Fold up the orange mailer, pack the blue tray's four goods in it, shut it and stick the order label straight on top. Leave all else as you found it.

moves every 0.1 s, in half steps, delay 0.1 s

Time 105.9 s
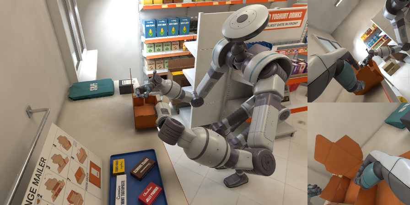C531 R479661530516511402402508484000t527546652i525566653m509554591e589717614 L502644446471575560503563423028t522476653i522409655m509446593e610673396

L455552470504512500500
L451568477507514499500
L466564496504510500500
L481552519502504501500
L487536538
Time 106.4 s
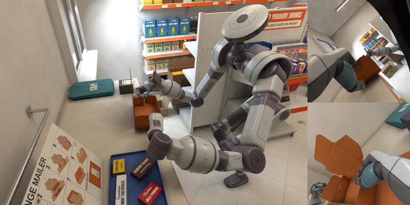C531 R479661530516511402402508484000t526546652i525566653m509554591e589717614 L494656443475572565496566425028t522475653i522409655m509446593e603674401

L490520551500500500500e500514513
L490506555e496510512
L490500558
L488502559
L489502557
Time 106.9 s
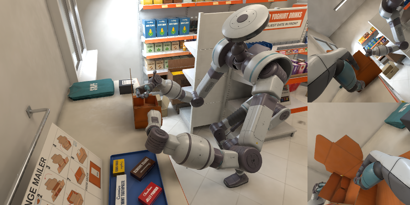C531 R479661530516511402402508484000t526546652i525566653m509554591e589717614 L492659456475572565496566425028t522475653i522409655m509446593e602678406

L490500555
L491500549
L491498540498498499500
L492496538i499497500
L492496534498500499500
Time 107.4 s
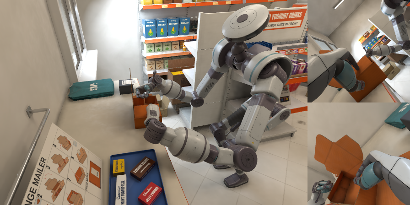C531 R479661530516511402402508484000t526546652i525566653m509554591e588717614 L490658468475572564497566425027t522475653i522410655m509446593e599681410

L493500523498500499500
hold
hold
hold
L497506501483496498500t500496500i500503500
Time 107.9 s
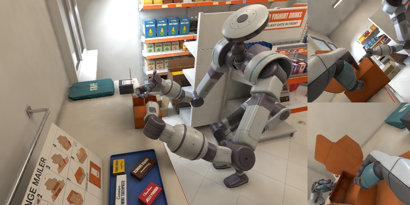C531 R479661530516511402402507484000t526546652i525567653m509554591e589717614 L490657472475573564497565424028t522475653i522408654m509446593e597681411

L495510504466492496500t500494500i501504500e498460465
L495510506457490496500
L495514506457490496500t500497500i501505500
L496516507455490495500i500505500
L494516508454490494500i500505500
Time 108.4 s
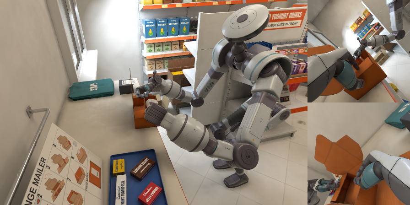C531 R479661530516511402402508484000t526546652i525567653m509554591e589717614 L489659473474589538504540409021t522469653i522410655m509446593e596673405

L493518510454490494500t500498499i500503499
L492518512454490492500t500494499i501505499m500500498
L493522510456488493500t500495499i500504499m500500497
L493524510456490493500m500500496
L494526508460490495500
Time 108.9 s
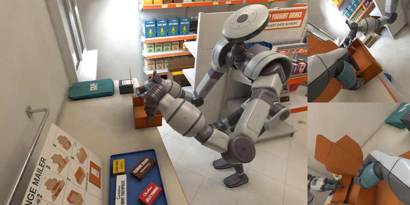C531 R479661530516511402402508484000t526546652i525567653m509554591e589717614 L489664473477597498514501401014t522465652i523415654m509446590e589661402

L492526507462492494500m500500498
L493528505465492493500t500498500i500503500
L495524506467492494500m500500499
L496516503477494497500t500496499i500503500m500500499
L497508501t500495499i500504500m500500498
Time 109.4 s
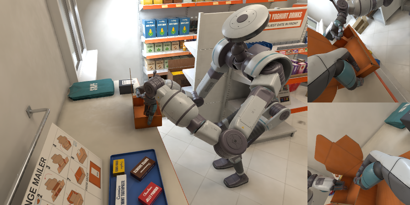C531 R479661530516511402402508484000t526546652i525567653m509554591e589717614 L488669474483593466521470407013t522464653i523417654m509446588e580654405

Lt501494499i501505500m500500497
Lt500496500i500503500m500500496
Lt500497500i500502500m500500496
Lt500498500i500501500
Lt500495499i500503499m500500501
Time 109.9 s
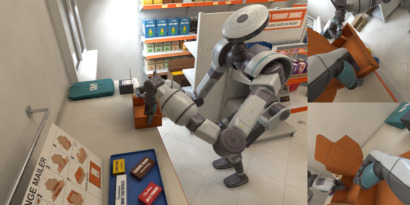C531 R479661530516511402402508484000t526546652i525567653m509554591e589717614 L488669474483592464521468408012t521464653i523417655m509446582e579653406

L496506498498500499500t501488497i501510498
L499506497496500500500t502487496i502511497m500500502
Lt502486496i502513497
L500504496496500500500t501486496i502514496m500500501
Lt501485496i502515496
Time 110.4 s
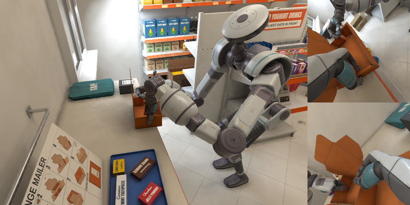C531 R479661530516511402402508484000t526546652i525567653m509554591e589717614 L488669473483591463521467408010t522463652i523417654m509446584e579653406

L499506493496498500500t501484496i502516496
hold
L499504493t502484495i503518495m500500499
L497506492496500498500
Lt502483495i503519495
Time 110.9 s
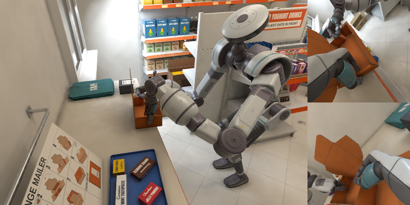C531 R479661530516511402402508484000t526546652i525567653m509554591e589717614 L489669473483591462522466409007t522460652i523419654m509446584e580653405

L497504496496500500500
Lt502484495i503519494m500499499
Lt502483495i503518494
Lt502483494i503517494
L497504501t502482494i502514495m500500499
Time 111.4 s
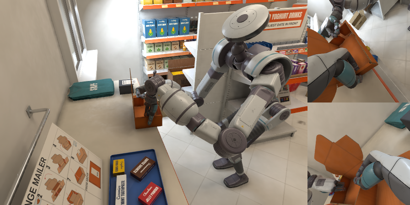C531 R479661530516511402402508484000t526546652i525567653m509554591e588717614 L489669471483590460522464409000t522454651i524428652m509445583e580652405

Lt502481493i502516495
Lt503480493i503517494
L497504501501500498500t503478492i503519493m500500499
L498502499509502500500i503518493m500500498
L498502499517504502500t502482494i502515495m500499498
L499504497523504503500t502484495i502512496m500499498
L497506496523504503500t502487496i502511496
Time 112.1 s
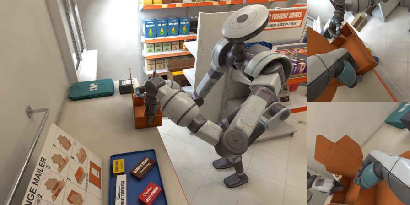C531 R479661530516511402402508484000t526546652i525567653m509554591e588717614 L489669471482592466521470407000t522454651i524428653m509445580e581654404

L497510496520504501500t502488496i501510496
L498516499513504500500i501509497
L498522499t502489497i501508498
L498528499504502500500t502489497i501506498
L498532499
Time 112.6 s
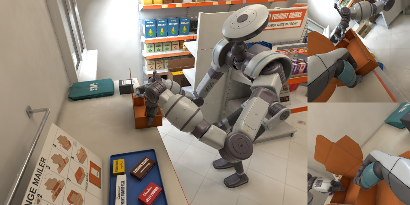C531 R479661530516511402402508484000t526546652i525567653m509554591e588717614 L489669471479596479519483403000t522455652i525429653m509443578e586657402

L499534497t501488496i501506498
L499534497503500499500i501505498
L499534497t501488496
hold
hold
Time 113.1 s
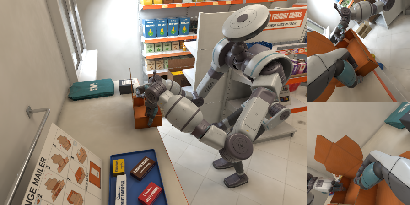C531 R479661530516511402402507484000t526546652i525567653m509554591e589717614 L489670472479596480518484403000t522457652i525431652m509443576e586658403

hold
Re509508487 Li500503499
Re511512465
Re512514446
Re513514435
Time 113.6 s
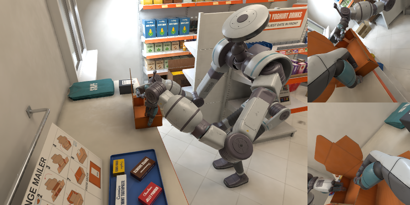C531 R479661530516510402402507484000t526546652i525568653m509554591e589718612 L489670472479596479518483403000t522457652i525431652m509443575e586658403

Re511512443
hold
hold
hold
L495504497500500500500
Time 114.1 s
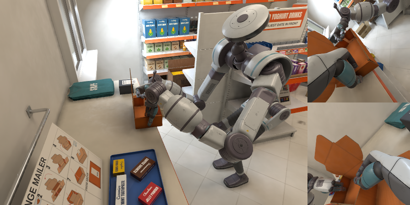C531 R479661530517510402402508484000t526546652i525568653m509554591e589720602 L489670472479596479518483403000t522457652i525431652m509443575e586658403

hold
Li501505499
Lt501488497
L498508499i501506498
L496504498500500500500t501487497i501507498
Lt501487496
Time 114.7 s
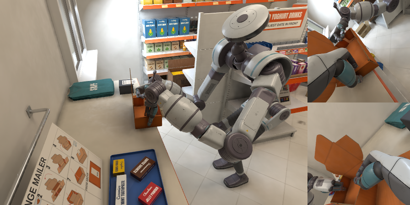C531 R479661530517511402402508484000t526546652i525567653m509554591e589720602 L488670472479595479518482403000t522456652i525430652m509443577e585658403

hold
hold
hold
L496504498500500500500
hold
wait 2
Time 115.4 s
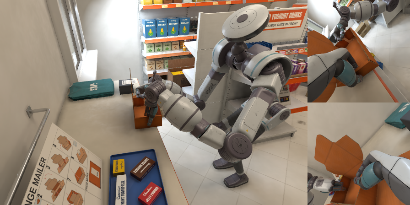C531 R479661530516511402402508484000t526546652i525567653m509554591e589720602 L488670472479595478519481404000t522455653i525430653m509443577e585657403

R496512494e505500507 L498520499504500500500t500492497i501505498m500500501
R497508489499502497500t495495501i498509502m500500501e502498519 L501532498507500499500t500498500i500501500
R497498489t495493501i498510502e496496525 L502534496507502499500t501500500i500499500m500500501
R497490489t497493501m500500502e490494524 Lt501499500
R496476495500500500500t497494501i499508501 L501524494t501499499i500498500
R496466507502498505500t498496501i499505501 L501516494504500500500i499498500m500500503
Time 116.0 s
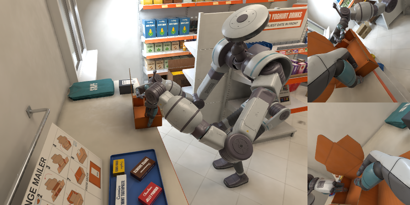C531 R479659528516510402401508485002t523541653i524574654m509554592e588719607 L488671472479596481518484403002t522460654i525430653m509443574e586659403

R499468538511496522500t499499500 L503504495506500501500t500501499i499495500
R499476567519492537500i500500501 L503490495508502502500t500508500i498490502m500501509
R502482584524490546500t500501500i500499500 L502478496508502502500t500514500i498486502m500500512
R502484584525488549500e484472570 L500470496508502502500t500513500i498485501m500501518
R505488568525488549500i500499499e489476557 L501460494511502501500i499491500m500500510
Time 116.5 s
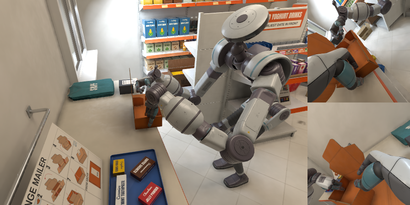C531 R479653539517525405403489480007t521538653i523578656m509554593e583714619 L489669471478596484517488402015t522467653i523418654m509444582e588659402

R510492555525488547500e493480548 L501448494514504503500
R515496541525488547500 L500438496516504504500m500501501
R517500533525488549500 L501438498515500501500
R518502530525488549500 L503456513513480496500
R518504530525488547500 L501478528510460489500
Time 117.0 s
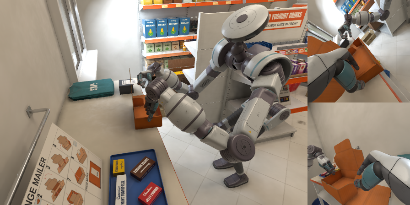C531 R481652553509552415418456464006t521539653i523577655m509554593e582709632 L489655471476597496515500401026t522475653i522410654m509446593e587656401

R518504530525488547500 L503492538509448487500
R518504530525488547500 L502492539509446487500
R520502531525488549500 L503492538509448487500
R520502531525488549500e515494523 L504492536509448487500
R518506530524488546500 L503492538510448485500
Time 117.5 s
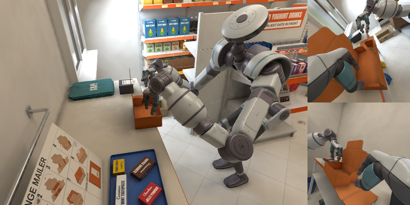C531 R485653562490570429446436445006t521539653i523577655m509554593e584706640 L490652479489599497554504416026t522475653i522410654m509446593e585657402

R516512531522490540500 L502496535509448487500
R504530531514494525500 L495514527505460489500
R494550533 L487536516504474493500
R485560533 L481560506502488496500
R486556531 L478570500
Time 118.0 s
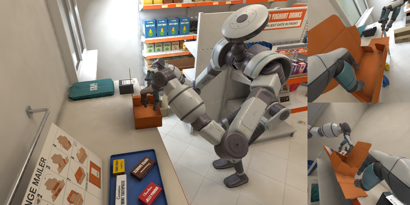C531 R487659570473574439469433432006t521539653i523577655m509554593e591706645 L490654487500600501582501443026t522475653i522410654m509446593e583659406

R493536519 L481570497
L485558499
L492536498
L496514498
hold
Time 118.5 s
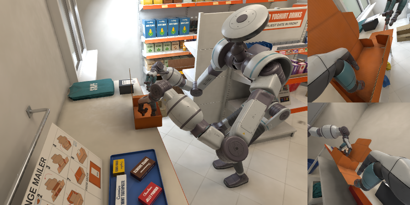C531 R485667575474574438469433433006t521539653i523577655m509554593e594708645 L486668487500600501583500444026t522475653i522410654m509446593e586665408

hold
L500514500
L500536500
L500544500
L500532500
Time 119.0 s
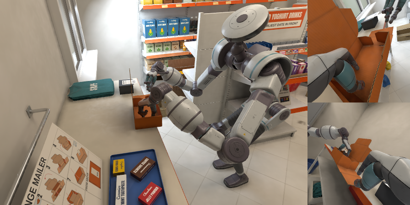C531 R485667575474574439469433432006t521539653i523577655m509554593e594708645 L486673487500600501583501444026t522475653i522410654m509446593e587667408

L500522500t500499500
L500524500t500493499i501507499m500500498
L500526500t501486498i502514498m500501496
L500528500t501481497i502519497
L497528501i502514497m500500496
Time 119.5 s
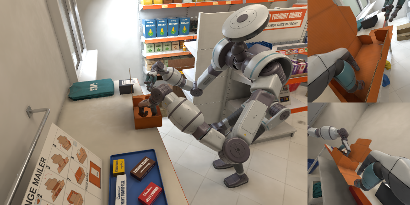C531 R486667575474574439469433432006t521539653i523577655m509554593e594708645 L486674486500600501583500444020t522473652i523418653m509446590e588668408

Lt500503501i498488502m500500503
L494528504t500506502m500500503
Lt499507502
Lt499506502i498488502m500499502
Rt500496500i499504500 Li498489502
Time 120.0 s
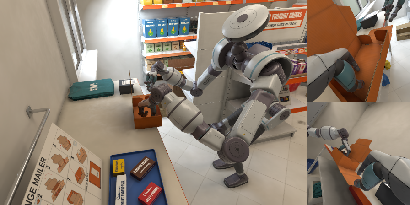C531 R486667575474574439469433433006t521539653i523577655m509554593e594708645 L486674487501600501583500444020t521472653i523416654m509447592e587668408

R496502500t500493500i499507500 Lt500506501i498489501
Rt500490500i499510500 L498532499
Rt501489500i499510500 Lt501507501i499491501
R495512497t500493500i499507500 Li499492501
R493526496502500501500t500496500 Lt501507501
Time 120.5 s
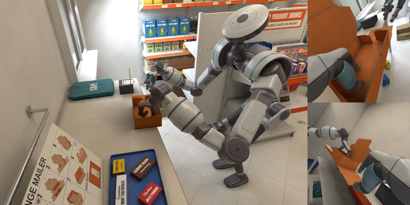C531 R486667575474574439469433432024t521527653i522589655m509554593e594708645 L486674487500600501583500444024t521473653i522410654m509446593e587668408

R491540495502498501500e510512485
R488548496501498503500 Lt501508501
R490544488
R496528478 Lt501509501
R499512466
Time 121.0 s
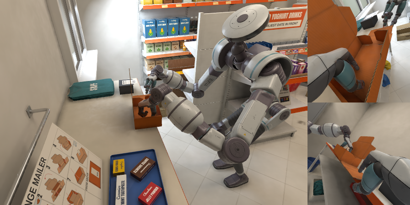C531 R484676573473574439471433432027t521525653i522591655m509554593e597710642 L486674487500600501583500444025t521473653i522410654m509446593e587668408

R503500454 Lt500509501
R502480456506500496500
R498448470515500492500
R491422478529500488500e407440542
R489416469537500485500 Lt500510501i498493501
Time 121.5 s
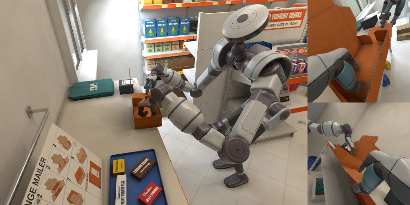C531 R485669565475579444468439427028t521524654i522591655m509554593e592709642 L486674487500600501583501444025t521473653i522410654m509446593e587668408

R486422457538500483500 Lt501510502
R484426449535500484500
R487434442531498487500t500502499
R491438435526496489500 Li499494501
R496448428521490490500e406440447
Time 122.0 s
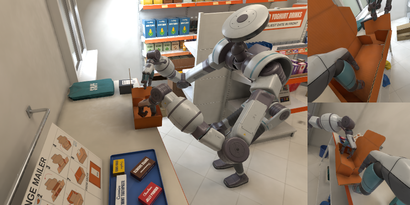C531 R483651554487595472463469412029t521523653i522591655m509554593e561687647 L486673487500600501583500444026t521474654i522409655m509446593e587668408

R503456425515484492500t501504500e417452437 Lt501510501
R510468420511478497500 Li499495501
R513478419505478498500t501501500 Lt501511501
R512486421500476500500t500499500 Li499495500
R512496425498476499500
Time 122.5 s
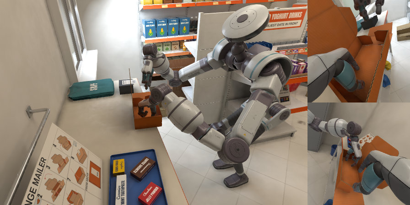C531 R486641535495598481476480405026t522526653i522591655m509554593e541675632 L486673487500600501583501444026t521474654i522409656m509446593e587668408

R512502432498472499500
R514510438498466499500 Li499496500
R513518444498462499500 Lt501511500
R511530447500460500500
R510540454500470500500
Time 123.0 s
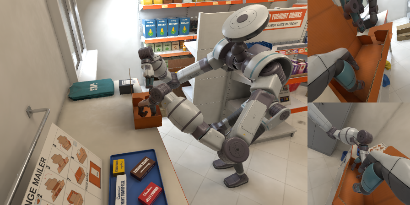C531 R491643519501598479504479402027t521525653i522591655m509554593e535673619 L485673487500600501583501444026t521474653i522409655m509446593e587668408

R505548460500484500500 Li499496500
R501554471
R498558481
R498548490
R498526495 Lt500510502i499497501
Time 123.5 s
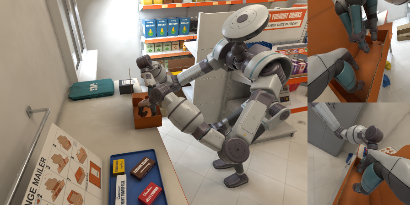C531 R493655511503598480515480403027t521525653i522591655m509554593e536677613 L485674487500600501583501444027t521475652i522409654m509446593e587668408

hold
hold
R495492502e497498492 Li499498500
R495470506 Lt501511502
R495450511
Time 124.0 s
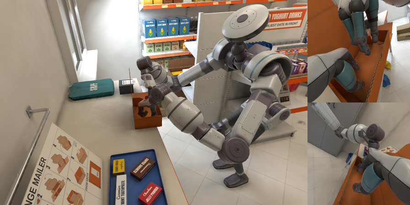C531 R493655511502598480515480403027t521525653i522591655m509554593e537679613 L486673487500600501583501444026t521474653i522409655m509446593e587668408

R493442514498500499500
R488440528493500501500
R484438548482500504500
R477440571477500506500 Li500499500
R470452586472498506500
